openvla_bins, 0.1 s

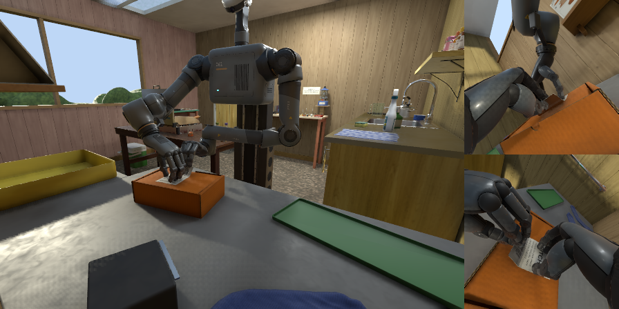R -196 63 685, 2 96 28, 88 12 -46, 33, tips 17 22 123, 26 72 125, 6 72 124, -15 72 121. L -173 36 738, -19 74 -65, 10 67 73, 0, tips 17 -39 123, 24 -51 125, 6 -53 125, -13 -53 121. Base. Camera 339, 1 -96 -27

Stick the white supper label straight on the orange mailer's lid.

128 128 128 128 128 128 91 128 128 128 128 128 128 128 128 128 128 128 128 128 127 126 128 128 128 0 128 128 128 128 127 128 128 127 128 128 128 128 128 128 128
